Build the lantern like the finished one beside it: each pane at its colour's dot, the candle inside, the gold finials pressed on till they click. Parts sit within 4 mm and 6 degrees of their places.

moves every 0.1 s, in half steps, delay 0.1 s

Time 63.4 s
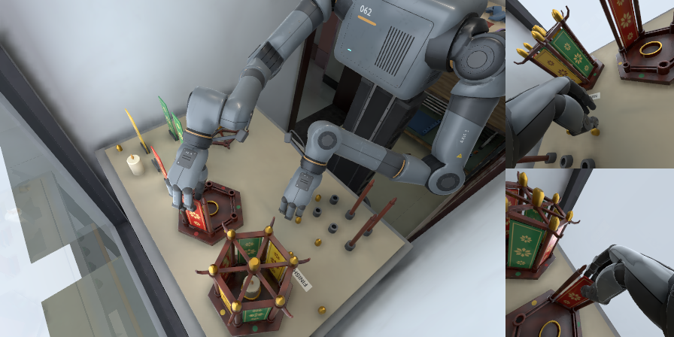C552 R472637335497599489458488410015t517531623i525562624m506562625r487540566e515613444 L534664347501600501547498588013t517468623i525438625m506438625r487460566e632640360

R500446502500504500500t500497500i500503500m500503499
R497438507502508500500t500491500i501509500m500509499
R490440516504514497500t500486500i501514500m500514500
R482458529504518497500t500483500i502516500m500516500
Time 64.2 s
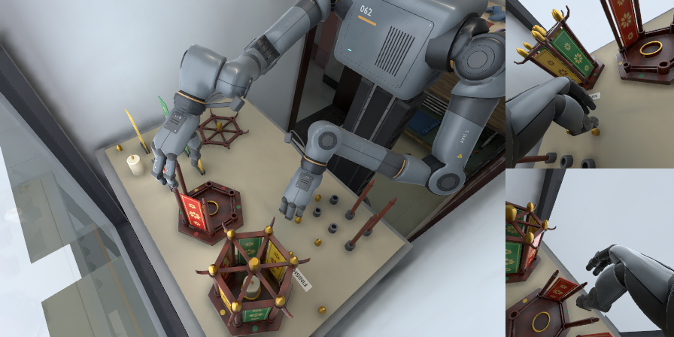C552 R466621345497600492442492419057t517510623i527584625m506584624r487540566e511610446 L534664347501600502547498588013t517468623i525438625m506438625r487460566e632640360

R447548575504520497500
R444550570504520497500
R440552566504518497500
R437550563504518497500
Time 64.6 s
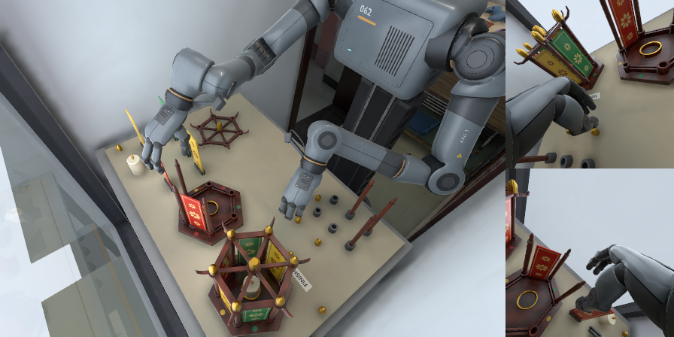C552 R456630360497600495432494427060t517508623i527585625m506585624r487540566e511617456 L534664347501600501547498588013t517468623i525438625m506438625r487460566e632640360

R432550559502520498500
R430550556502520498500
R425552552504520497500
R422548547504520499500
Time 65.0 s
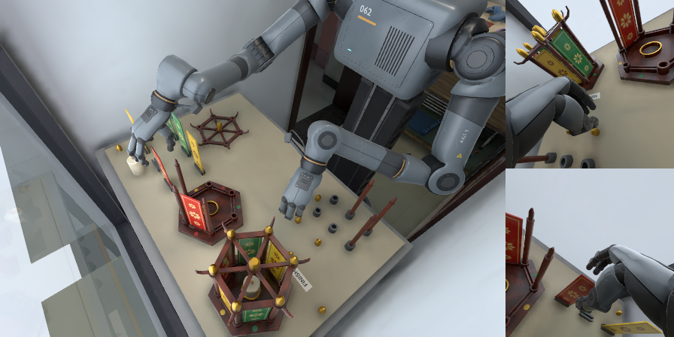C552 R442641373499600497422497438060t517508623i527585625m506585624r487540566e510618462 L534664347501600501547498588013t517468623i525438625m506438625r487460566e632640360

R422544543502520500500
R423544541502518498500
R427542536502516498500
R443532525500512500500
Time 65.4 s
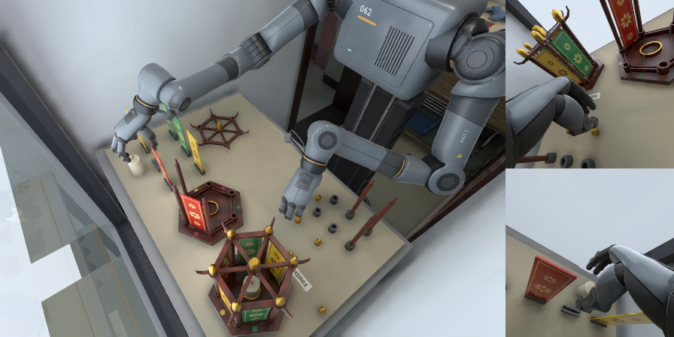C552 R423653385501600499413501452060t517508623i527585625m506585624r487540566e507614460 L534664347501600501547498588013t517468623i525438625m506438625r487460566e632640360

R464520516500508500500
R485510506500504502500
R496504501500502502500
hold
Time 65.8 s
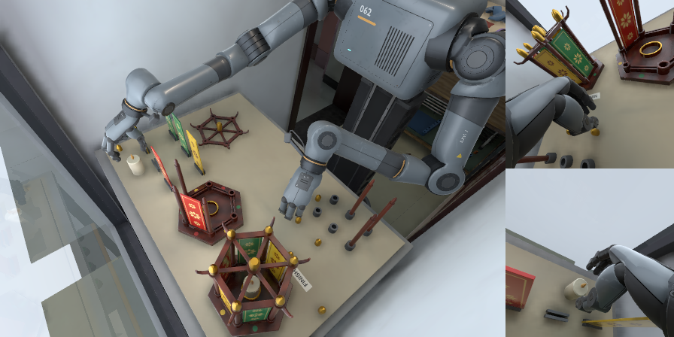C552 R414658389502600499410502457060t517508623i527585625m506585624r487540566e506609455 L533664347501600501547498588013t517468623i525438625m506438625r487460566e632640360

hold
hold
R500512500
R502528498t500504500i500497500m500497500
